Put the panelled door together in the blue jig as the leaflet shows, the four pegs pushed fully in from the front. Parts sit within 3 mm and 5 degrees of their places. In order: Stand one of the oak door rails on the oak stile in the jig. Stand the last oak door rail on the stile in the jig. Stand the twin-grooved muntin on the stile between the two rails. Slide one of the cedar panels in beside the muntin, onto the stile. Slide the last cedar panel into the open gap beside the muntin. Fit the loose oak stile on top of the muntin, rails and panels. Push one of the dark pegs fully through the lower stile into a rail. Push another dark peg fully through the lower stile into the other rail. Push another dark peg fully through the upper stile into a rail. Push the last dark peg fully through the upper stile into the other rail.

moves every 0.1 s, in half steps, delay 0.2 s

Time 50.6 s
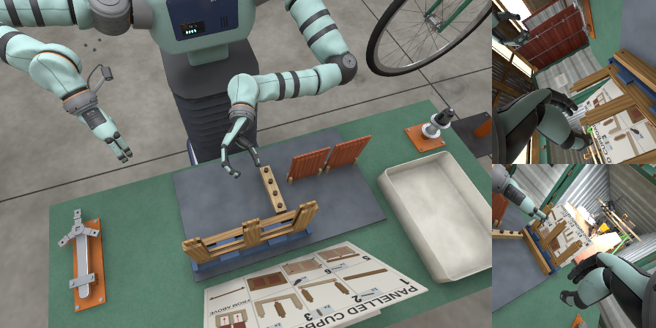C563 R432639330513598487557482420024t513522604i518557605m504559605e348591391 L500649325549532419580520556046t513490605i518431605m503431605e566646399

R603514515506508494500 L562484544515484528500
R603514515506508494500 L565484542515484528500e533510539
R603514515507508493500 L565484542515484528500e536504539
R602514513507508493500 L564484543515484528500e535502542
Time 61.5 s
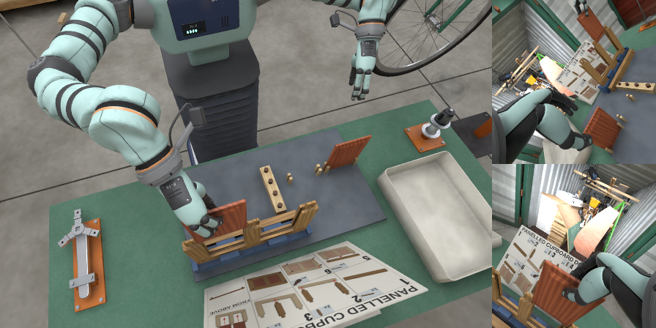C563 R487614283533594508529498404007t513528604i518548605m504548606e410600346 L568638373499598481505519598046t513490605i518431605m503431605e599636460

R498502504
hold
hold
hold
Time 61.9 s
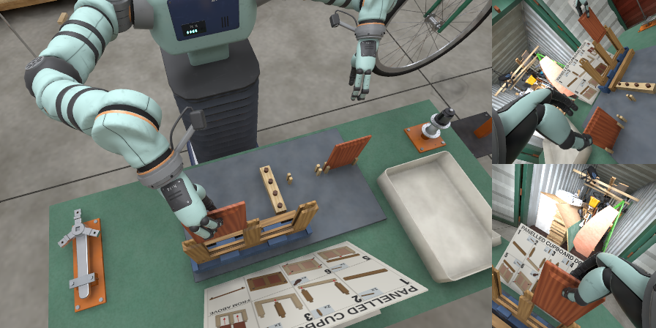C563 R487616283533594508529498404007t513528604i518548605m504548606e409600346 L568638372499598481505519598046t513490605i518431605m503431605e599636460

R497508502
R497522502
R497536502
R497548502
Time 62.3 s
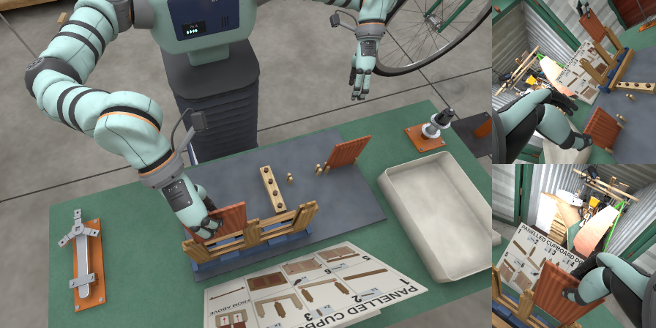C563 R487617284533594508529498404007t513528604i518548605m504548606e409600346 L568638373499598481505519598046t513490605i518431605m503431605e599636460

R497556502
R497560502
R497560502
R498558504
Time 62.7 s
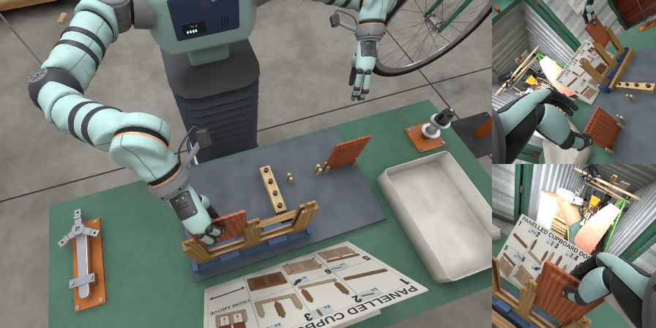C563 R487629284533594508529497404007t512528604i518548605m504548606e407606345 L568638372499598481505519598046t513490605i518431605m503431605e599636460

R497556502
R497554502
R498546504
R499536503
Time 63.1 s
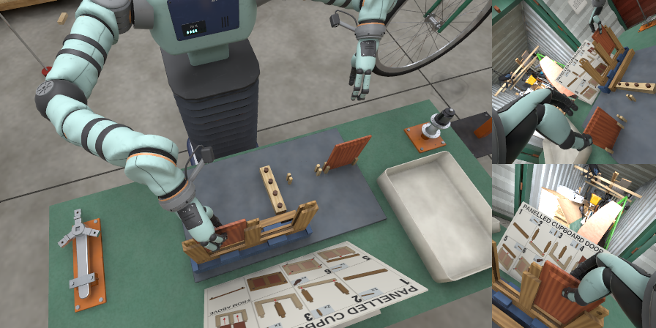C563 R486643284533594508529498404007t512528604i518548605m504548606e405614345 L568638372499598481505519598046t513490605i518431605m503431605e599636460

R498526501
R497520502
R497512502
R497504502
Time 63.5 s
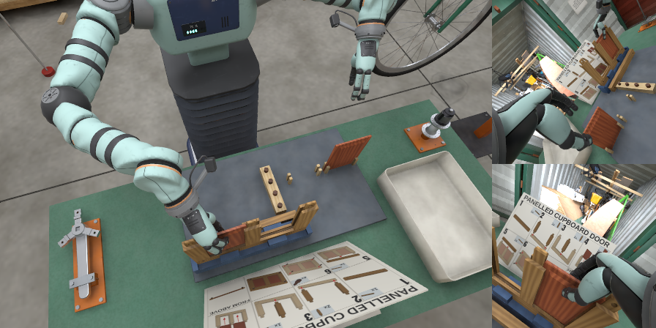C563 R486651284533594508529498404007t512528604i518548605m504548606e404619345 L568638372499598481505519598046t513490605i518431605m503431605e599636460

R497500502
hold
R498500501
hold
